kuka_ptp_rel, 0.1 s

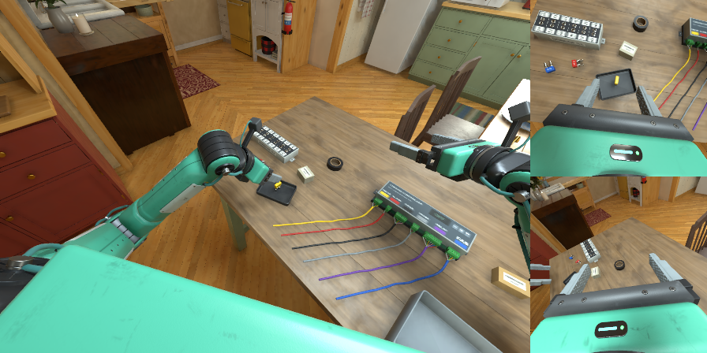R joints 26 44 -10 132 -128 67 17, 578 -226 268, 78 48 -39, 51 -86 -5, 110. L joints 30 31 -33 134 -143 93 24, 516 116 139, 55 -36 -76, -55 -84 -1, 70. Torso joints 651. Camera 129 19 587, 62 17 -76, 26 -97 0

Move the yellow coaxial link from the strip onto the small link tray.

END
